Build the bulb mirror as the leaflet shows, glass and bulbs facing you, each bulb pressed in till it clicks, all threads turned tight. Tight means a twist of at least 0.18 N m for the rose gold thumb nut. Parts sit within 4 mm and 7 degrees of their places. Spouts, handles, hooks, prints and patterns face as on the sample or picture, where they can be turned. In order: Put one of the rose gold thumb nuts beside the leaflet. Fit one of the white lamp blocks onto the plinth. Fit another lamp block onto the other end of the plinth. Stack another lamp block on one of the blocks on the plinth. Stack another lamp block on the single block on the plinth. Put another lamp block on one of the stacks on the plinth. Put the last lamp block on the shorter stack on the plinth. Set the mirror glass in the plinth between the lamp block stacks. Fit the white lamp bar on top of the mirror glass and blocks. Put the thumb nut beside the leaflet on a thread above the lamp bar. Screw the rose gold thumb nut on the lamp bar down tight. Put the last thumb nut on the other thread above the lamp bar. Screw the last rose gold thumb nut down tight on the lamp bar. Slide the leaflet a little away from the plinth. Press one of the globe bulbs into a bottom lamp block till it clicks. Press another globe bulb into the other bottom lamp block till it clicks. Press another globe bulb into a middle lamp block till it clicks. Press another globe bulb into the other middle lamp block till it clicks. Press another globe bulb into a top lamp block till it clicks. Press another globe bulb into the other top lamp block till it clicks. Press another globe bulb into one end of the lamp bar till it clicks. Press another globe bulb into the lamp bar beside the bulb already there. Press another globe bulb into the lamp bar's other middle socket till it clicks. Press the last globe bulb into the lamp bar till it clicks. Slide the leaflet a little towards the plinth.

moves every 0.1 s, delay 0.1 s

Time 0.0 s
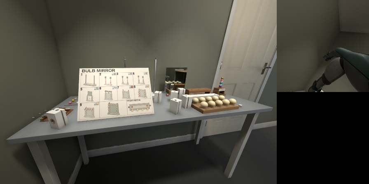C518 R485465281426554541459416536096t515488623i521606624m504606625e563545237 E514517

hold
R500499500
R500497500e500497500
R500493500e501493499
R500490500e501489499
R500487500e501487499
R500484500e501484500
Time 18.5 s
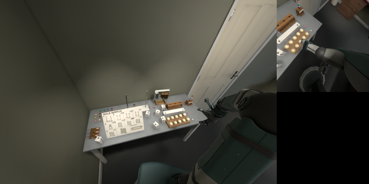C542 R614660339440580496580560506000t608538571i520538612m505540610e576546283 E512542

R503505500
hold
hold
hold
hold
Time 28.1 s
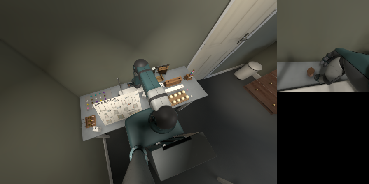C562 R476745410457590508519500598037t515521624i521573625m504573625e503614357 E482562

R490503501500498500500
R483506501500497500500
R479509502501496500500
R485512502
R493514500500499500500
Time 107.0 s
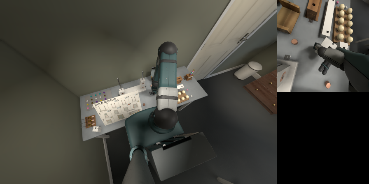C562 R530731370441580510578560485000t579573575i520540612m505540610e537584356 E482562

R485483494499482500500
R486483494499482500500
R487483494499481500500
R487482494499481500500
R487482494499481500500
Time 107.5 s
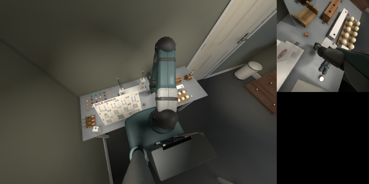C562 R523722366440580490579560511000t579573575i520540612m505540610e531576353 E482562

R488483495499482500500
R488483496500482500500
R489482496500481500500
R489482496499481500500
R489482497499481500500
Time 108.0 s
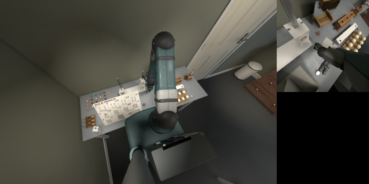C562 R516713363447579469570561537000t579573575i520540612m505540610e526567348 E482562

R490482498499481500500
R490482498499481500500
R491483499500482500500
R491483500500482501500
R491483500500482500500
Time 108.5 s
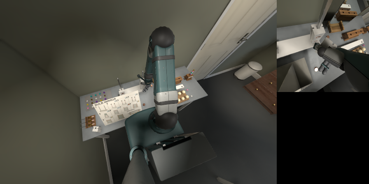C562 R511703361461578452553562558000t579573575i520540612m505540610e522560342 E482562

R491483501500481500500
R491482501499481500500
R491482502499482500500
R491483503500482501500
R491483504500481501500
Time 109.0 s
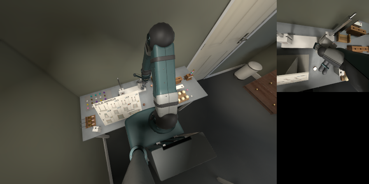C562 R506693361481577440527563573000t579573575i520540612m505540610e519553335 E482562

R491483504500481501500
R491483505500482501500
R491484505499482500500
R491483506499481500500
R490483507500481501500
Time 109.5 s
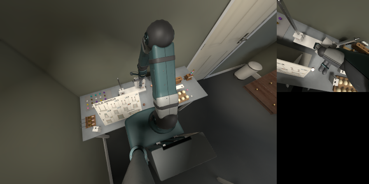C562 R502685363500577436502564577000t579573575i520540612m505540610e517550332 E482562

R490484507500482501500
R490484508500482501500
R490484508500481501500
R489484509500481501500
R489484509500482501500
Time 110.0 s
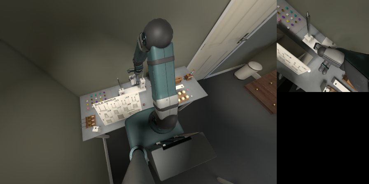C562 R498676367521577440474564572000t579573575i520540613m505540610e514547328 E482562

R489484509500482501500
R488485509500481501500
R487485510500482500500
R487485510500482500500
R486485510500481501500
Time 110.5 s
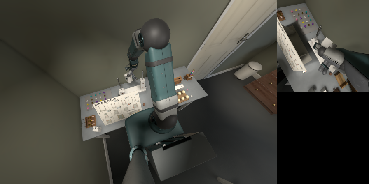C562 R492668372540577450450563559000t579573575i520540612m505540610e511546326 E482562

R486486510500481501500
R485487510500482500500
R485487511500482500500
R484487511500481501500
R483488510500481501500
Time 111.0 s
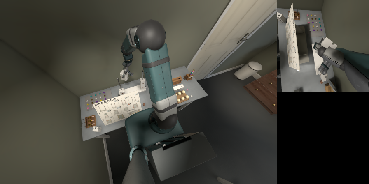C562 R484661378553578467432563538000t579573575i520540612m505540610e508547325 E482562

R483489509500482500500
R482490509500482500500
R482491510500482501500
R482493509500481501500
R482495508500481501500
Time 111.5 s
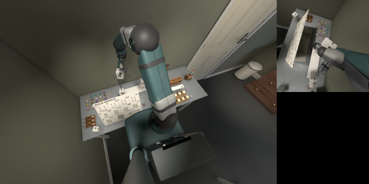C562 R475655384561578487423562512000t579573575i520540612m505540610e503549326 E482562

R482496508500482501500
R483497507500482501500
R485498506499483500500
R488500505499486500500
R492504504500490501500
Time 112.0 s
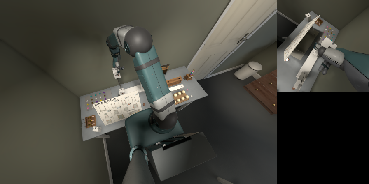C562 R466653389561579507422561485000t579573575i520540612m505540610e498553327 E482562

R497507502500495501500
R499508501
R500506500
R500503500500500500500
hold
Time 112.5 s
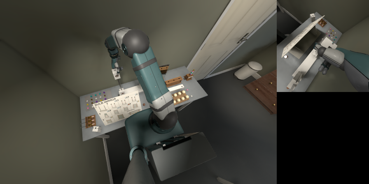C562 R463656390560579513424561478000t579573575i520540612m505540610e496555328 E482562

hold
hold
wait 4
R501503499499500500500
R502508499499501499500
R501511500
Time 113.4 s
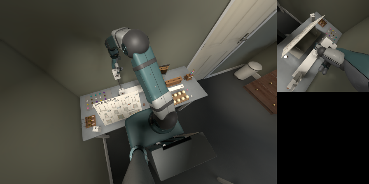C562 R463657390560579512424561477000t579573575i520540613m505540610e496556329 E482562

R500510501
R500509500
R501507500
hold
hold
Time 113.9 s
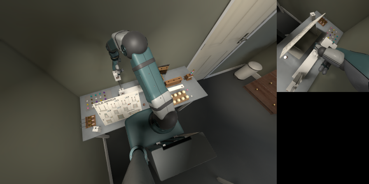C562 R464662390560579512424561478000t579573575i520540612m505540610e495558331 E482562

hold
hold
R500502500
R500505500
R500507500
R500508500
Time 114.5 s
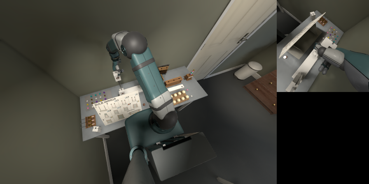C562 R464664390560579512424561478000t579573575i520540612m505540610e495558331 E482562

R501507500
R501505500
R501503499
hold
hold
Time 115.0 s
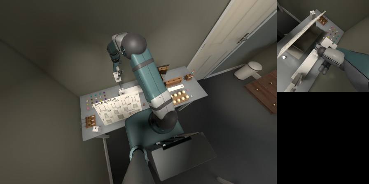C562 R464667390560579512424561478000t579573575i520540613m505540610e494560332 E482562

hold
R501504500
R501509500t485508499
R500518500
R500526500
R501532499
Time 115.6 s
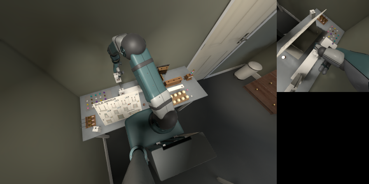C562 R464671390560579512424561478000t579573575i520540612m505540610e493561333 E482562

R501535499
R501537500
R501537500
R501537500
R501537500
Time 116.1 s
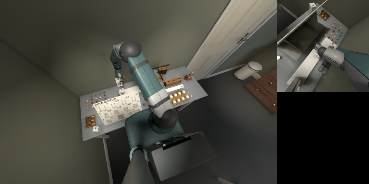C562 R464691390561579511424561478000t580573575i520540612m505540610e489574340 E482562

R501537500
R501536499
R501534499
R501531500
R501525500
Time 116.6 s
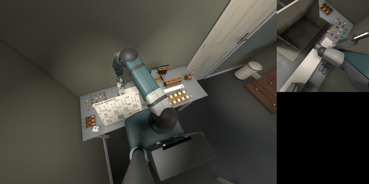C562 R464708390561579511424561478000t580573575i520540612m505540610e486585343 E482562

R501517499
R501511499
R501507500
hold
hold
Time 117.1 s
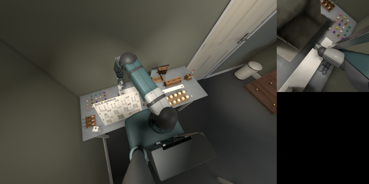C562 R464717390561579511424561478000t580573575i520539612m505540610e485592345 E482562

Rt508494500i500499500
Rt509493500i500501500
Rt509493499i500500499
Rt509493498i500501500
R502501498t508492498i500500501
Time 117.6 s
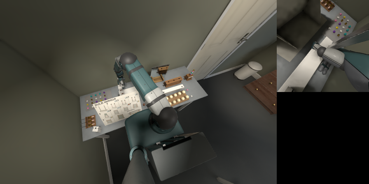C562 R464717390561579511424561478000t589566574i520539612m505540610e485592345 E482562

Rt508492499i500500501
Rt506492499
Rt505493499
Rt504494499i500500499
Rt504494499
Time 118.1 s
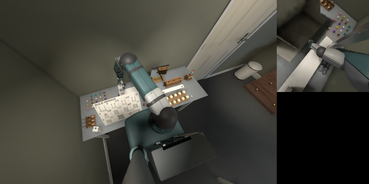C562 R464718390561579511424561479000t598555572i520540613m505540610e485592345 E482562

Rt503494499
hold
R501499497t502495499
R501496499t502495499
R501490501500499500500t502496499
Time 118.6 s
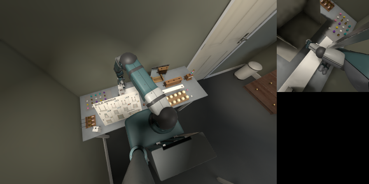C562 R464717390561579511424562478000t603547571i520540612m505540610e485592345 E482562

R503480503t502496499
R506472504500501500500t502497499
R508471504500504500500t502497499
R509477503501508500500t502496499
R511487501500512500500
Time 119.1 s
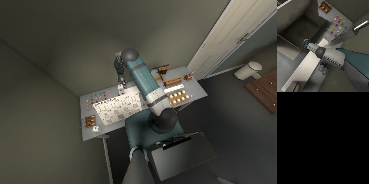C562 R467705392561579507423561483000t605542569i520540612m505540610e489583344 E482562

R512495500500516499500t501496499
R513499499500519499500t501496499
R514500498500519499500t501497499
R516500496500519499500t500499500
R516500496500519499500
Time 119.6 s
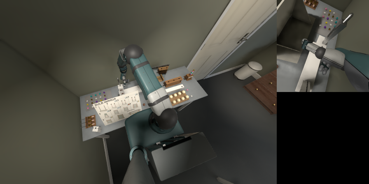C562 R473704391562578489422563506000t607538568i520540612m505540610e492580345 E482562

R517501495500519499500
R517501494500519499500
R517501493500518499500t500501500
R517500493500518499500
R517501493500519499500
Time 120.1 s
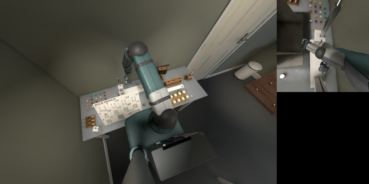C562 R482704387556577468430564533000t607538568i520540612m505540610e498577347 E482562

R517501492499519499500
R517501492499519499500
R517501492500519499500
R517501491500519499500
R517501490500518499500
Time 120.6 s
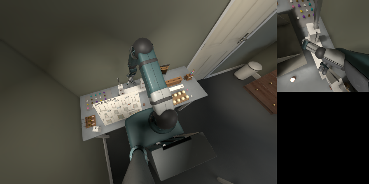C562 R491705382542576450448565555000t607538568i520540612m505540610e504574347 E482562

R517501490499518499500
R516502490499519499500
R516502490500519499500
R515502489500518499500
R515501489500518499500
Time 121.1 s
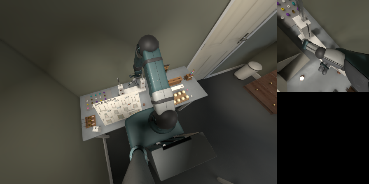C562 R499706376524575438471567569000t607538568i520540612m505540610e510571348 E482562

R515502489499519498500
R515502490499519498500
R515503490500519499500
R514503489500518499500
R514503489500518499500
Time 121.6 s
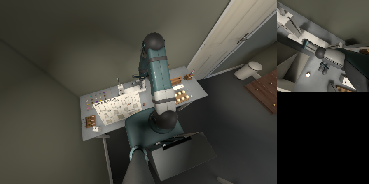C562 R507707370503574433499567574000t607538568i520540612m505540610e516569348 E482562

R513503490500519498500
R513503490500519498500
R513503489500518498500
R512503489500518498500
R511503490500519498500
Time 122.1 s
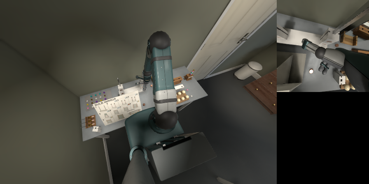C562 R513708365482574435526567569000t607538568i520540612m505540610e522567348 E482562

R511504490500519498500
R511504490500518498500
R511504491500518498500
R511504491500519498500
R510504491500519498500
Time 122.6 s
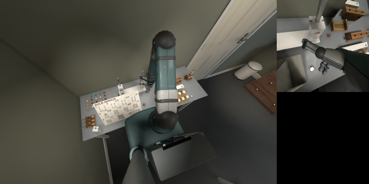C562 R519711360463575445550566556000t607538568i520540612m505540610e527567348 E482562

R510504491500518498500
R510504492500518498500
R509505492500519498500
R509505492500519498500
R509505492501518498500
